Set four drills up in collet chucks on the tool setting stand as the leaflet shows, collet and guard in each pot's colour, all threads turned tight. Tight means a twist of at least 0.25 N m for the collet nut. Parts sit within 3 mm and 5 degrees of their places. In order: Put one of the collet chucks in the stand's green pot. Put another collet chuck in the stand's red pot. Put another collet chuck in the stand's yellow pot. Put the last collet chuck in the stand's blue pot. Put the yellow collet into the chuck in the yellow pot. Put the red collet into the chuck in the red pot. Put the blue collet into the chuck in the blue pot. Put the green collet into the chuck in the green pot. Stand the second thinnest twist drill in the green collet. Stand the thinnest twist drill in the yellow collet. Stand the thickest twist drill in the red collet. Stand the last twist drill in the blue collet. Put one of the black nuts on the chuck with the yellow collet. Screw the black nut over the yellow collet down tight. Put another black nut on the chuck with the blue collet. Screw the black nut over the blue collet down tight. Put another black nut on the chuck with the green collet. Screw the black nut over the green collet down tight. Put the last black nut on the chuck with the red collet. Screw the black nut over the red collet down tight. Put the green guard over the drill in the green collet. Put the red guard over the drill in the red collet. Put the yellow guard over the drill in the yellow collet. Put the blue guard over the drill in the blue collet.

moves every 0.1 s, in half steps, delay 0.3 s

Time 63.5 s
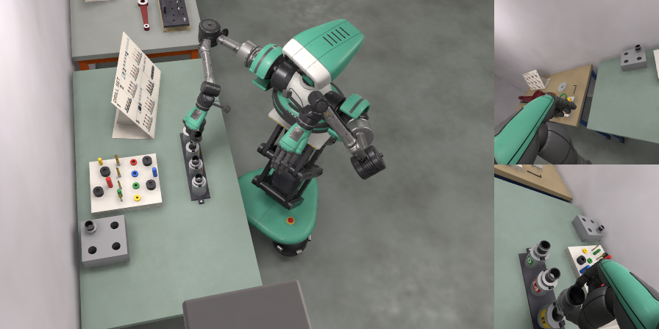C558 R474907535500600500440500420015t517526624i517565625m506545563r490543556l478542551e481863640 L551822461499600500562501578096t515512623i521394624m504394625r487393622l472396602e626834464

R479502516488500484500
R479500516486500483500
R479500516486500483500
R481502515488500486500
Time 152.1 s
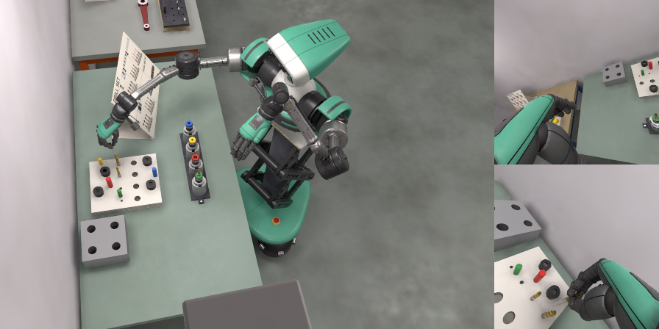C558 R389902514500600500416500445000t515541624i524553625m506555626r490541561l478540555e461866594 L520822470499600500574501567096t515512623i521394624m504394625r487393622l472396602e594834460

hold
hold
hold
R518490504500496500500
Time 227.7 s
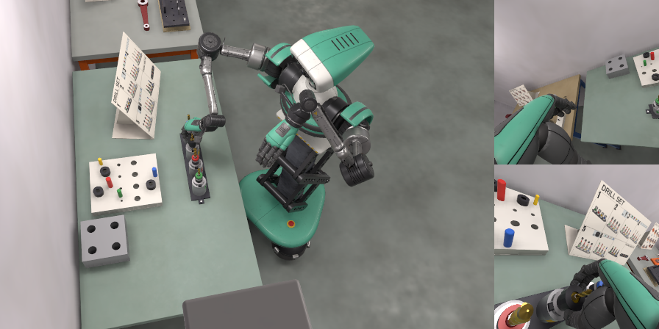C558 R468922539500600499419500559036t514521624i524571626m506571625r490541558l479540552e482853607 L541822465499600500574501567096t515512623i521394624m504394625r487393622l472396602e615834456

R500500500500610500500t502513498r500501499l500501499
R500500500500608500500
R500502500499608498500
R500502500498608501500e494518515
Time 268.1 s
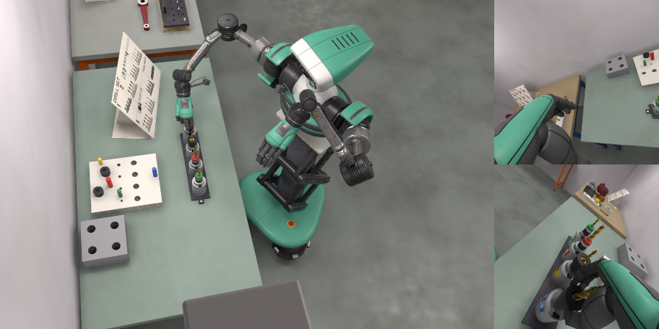C558 R463922561500600500514500401035t515521624i524571626m506570625r489542556l478542551e502865654 L541822465499600500574501567096t515512623i521394624m504394625r487393622l472396602e615834456

Rt500498500i500502500m500502500
Rt500498500i500502500m500502499
Rt500497500i500502500m500503500
Rt500495500i500507500m500507500r500500503l501498502
Rr500499504l500499503
Rr501497504l501498506
Ri499501499r500499505l500500504
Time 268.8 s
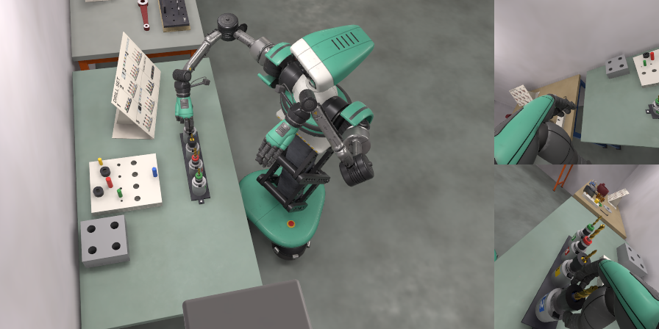C558 R463922561500600500514500401043t515517624i524575626m506574625r489542556l478542551e502865654 L541822465499600500574501567096t515512623i521394624m504394625r487393622l472396602e615834456

R500500500500486500500r500500504l500500502
R500500500500460500500r500500504l500500502
R500500500500430500500r500500502
R500500500500408500500r500500502
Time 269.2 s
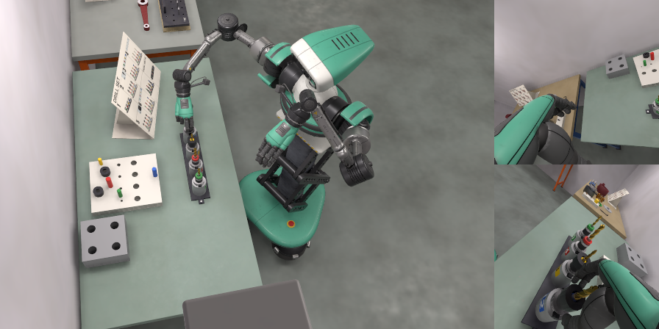C558 R463922561500600500515500401052t515514624i524580625m506580625r490540562l478540557e502865654 L541822465499600500574501567096t515512623i521394624m504394625r487393622l472396602e615834456

R499500498500396500500l501500501e444474417 Le500502500
R501498497502390499500r500500501
R499496498502390499500
R502498499502390499500l500499501
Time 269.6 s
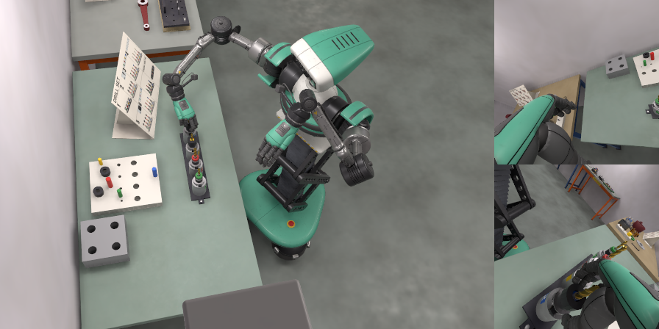C558 R463922561500600499566500425052t515514624i523580625m506580625r490541565l478540558e495863646 L541822466499600500574501567096t515512623i521394624m504394625r487393622l472396602e615834456

R503498501502390499500
R501500502502390499500e483486429
R500500500503392501500
R500498500501392502500
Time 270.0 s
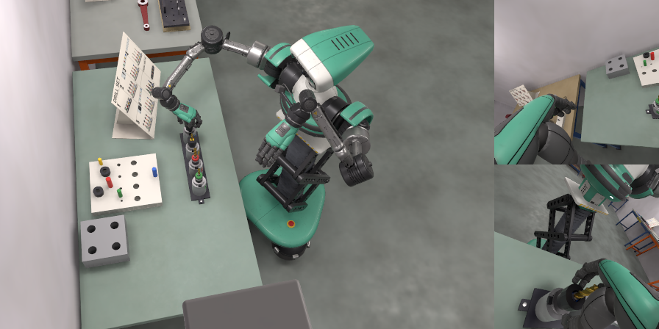C558 R463922561500600499600500498052t515513624i523580625m506580625r490540566l479539559e485859626 L541822465499600500574501567096t515512623i521394624m504394625r487393622l472396602e615834456

R500498500501390502500e498484471
R500498500501390502500
R500498500501390502500
R501500502501390502500
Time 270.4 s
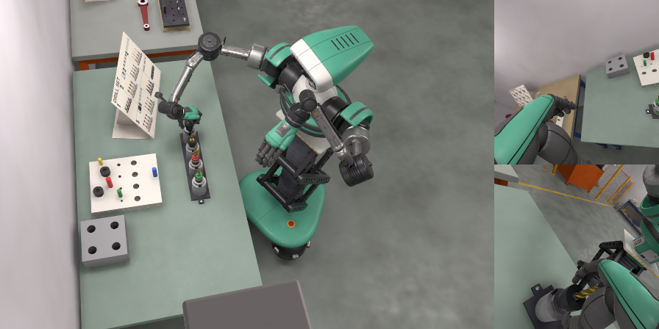C558 R463922561501600499570500572052t515513624i523580625m506580625r490540566l478539559e482856614 L541822465499600500574501567096t515512623i521394624m504394625r487393622l472396602e615834456

R501500502501390502500e507486528
R500500500501392502500
R500498500501392502500
R500498500500390500500
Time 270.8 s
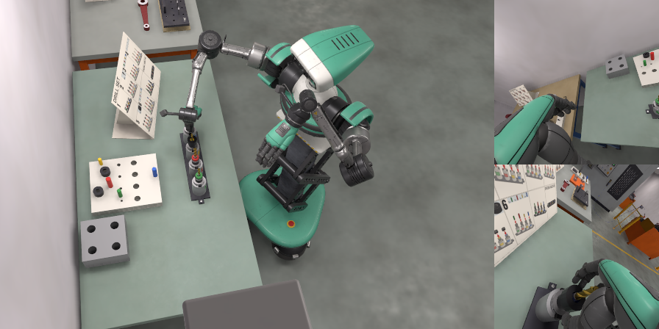C558 R463922561501600499494501600052t515513624i523580625m506580625r490540566l478539559e483854614 L541822465499600501574501567096t515512623i521394624m504394625r487393622l472396602e615834456

R501498502500390500500e528508587
R501500502498392501500
R500500500497392499500
R500500500497390499500
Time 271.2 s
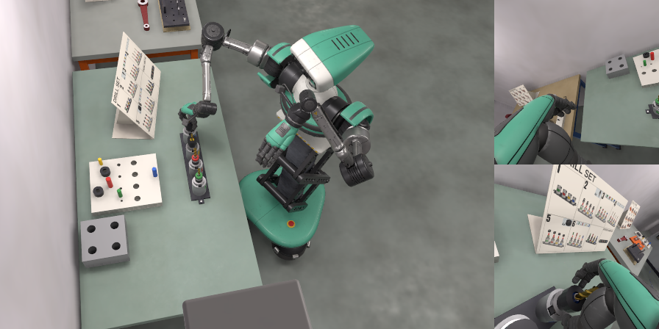C558 R463922561501600500422500563052t515513624i523580625m506580625r490540566l478539559e485853625 L541822465499600501574501567096t515512623i521394624m504394625r487393622l472396602e615834456

R501500502498400501500
R499498503497418502500
R498498501497446502500
R499498498498476501500
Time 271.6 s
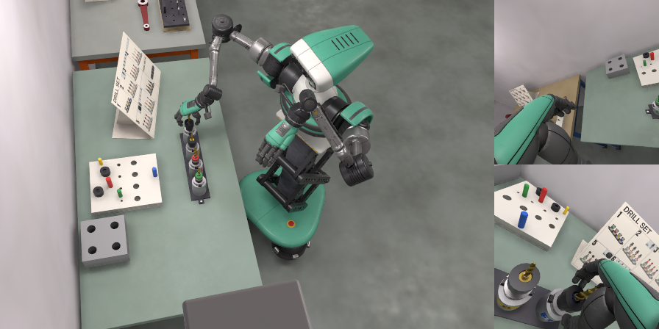C558 R463922561501600501401501486052t515513624i523580625m506580625r490540566l478539559e496861647 L541822466499600500574501567096t515512623i521394624m504394625r487393622l472396602e615834456

hold
hold
Rt500505500i500495500m501495500
hold
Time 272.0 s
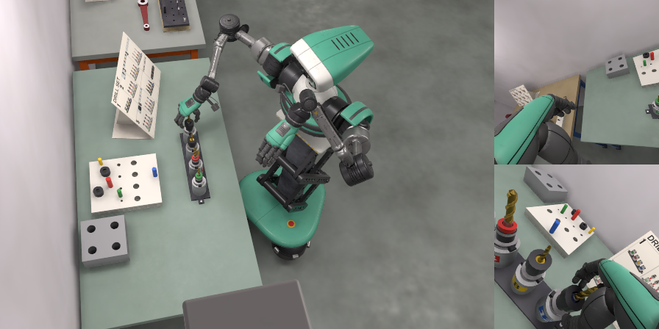C558 R463922561500600501411500454052t515513624i523580625m506580625r490540566l478539559e504868656 L541822466499600500574501567096t515512623i521394624m504394625r487393622l472396602e615834456

Rt500505500m500495500
Rt500504500i500496500m500495500
R500500500t500504500i500496500m500495500
Rt500499500m500495500
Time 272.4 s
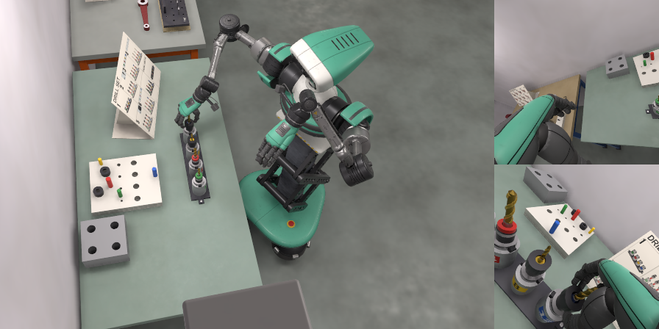C558 R463922561500600500411500455044t515517624i523576625m507575625r490540566l478539559e504868656 L541822466499600500574501567096t515512623i521394624m504394625r487393622l472396602e615834456

Ri500496500m500498500
Rt500502500i500501501m500499500
Rt501508499i500499500m500497499r500500499l501500499
Rt501513498i500496499m500495498r500500497l501500497
R500500500500514500500t501514498m500494498
R500500500500540500500t501514498i499494499m499492498r500500497l501500497
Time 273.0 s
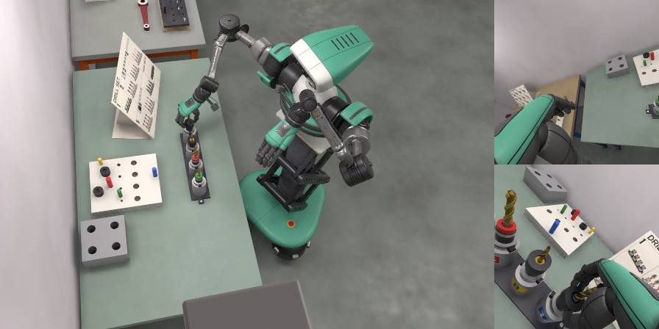C558 R463922561500600500411500455039t515518624i524572625m506571625r490540566l478539559e504868657 L541822465499600500574501567096t515512623i521394624m504394625r487393622l472396602e615834456

R500500500500570500500r500500497l501501497
R499500498500594500500
R499500498500606500500r500500497l500500498
R500500500503610501500m500493498r500501497l500500498
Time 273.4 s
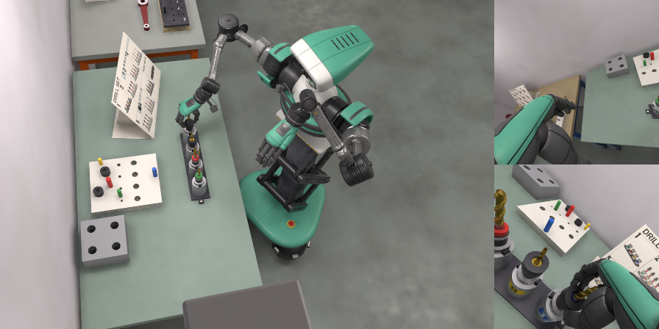C558 R463922562500600500405500468036t515521624i524571625m507571625r490540563l479539556e502866654 L541822466499600500574501567096t515512623i521394624m504394625r487393622l472396602e615834456

R500500500503610501500
R501500497502610499500
R501500497502610499500i500495499r500501498l500501499
R499500498502610499500e483488429 Le500498500
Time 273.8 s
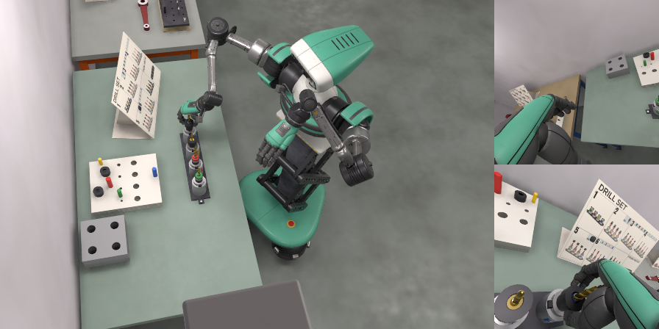C558 R463922562500600499409501541036t514520625i523571625m506570625r490540559l479540554e489857636 L541822465499600500574501567096t515512623i521394624m504394625r487393622l472396602e615834456

R499500498502610499500e491476439 Le500498500
R499500498500610500500r499501499l500501499
R499500498500610500500e493506476
R497500499499610498500
